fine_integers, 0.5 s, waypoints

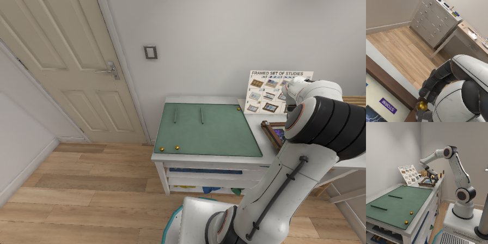R 454 -325 74, -1 0 -100, -94 -33 2, 27, tips 21 42 176, 34 90 178, 9 90 178, -14 57 94, -30 55 84. Base. Camera 22 167 609, 70 10 -71, 15 -99 0
45429,-32536,7426,25529,-18100,-139,2668,2060,4221,17623,3364,9034,17789,860,9005,17800,-1373,5672,9352,-3006,5546,8432,0,0,0

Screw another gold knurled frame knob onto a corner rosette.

44863,-26477,10408,26796,-16182,-138,3543,2159,3871,17623,3364,9534,17789,860,9455,17800,-1376,5673,9315,-2976,5519,8391,3,-8,-2
